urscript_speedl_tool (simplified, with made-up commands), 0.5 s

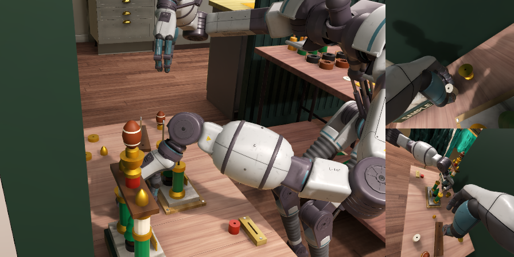R -64 402 1209, 0 100 0, -18 0 -98, 48, tips 21 24 153, 33 92 155, 9 92 155. L -102 658 799, 0 100 0, 91 0 40, 23, tips 21 -34 153, 34 -76 155, 9 -78 154. Base. Camera 698, 3 47 88, 100 -6 0

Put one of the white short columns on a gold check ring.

right: speedl(in_tool([0.000, 0.000, 0.000, 0.00, 0.00, 0.00]), a=5)
right: rq_move(152)
right: set_thumb([0.000, 0.000, 0.000])
right: set_index([0.000, 0.000, 0.000])
right: set_middle([0.000, 0.000, 0.000])
left: speedl(in_tool([0.012, 0.049, -0.142, -0.01, 0.00, 0.48]), a=5)
left: rq_move(238)
left: set_thumb([0.001, -0.003, 0.000])
left: set_index([0.001, 0.002, 0.001])
left: set_middle([0.000, 0.002, -0.001])
set_base([0.000, 0.000, 0.000])
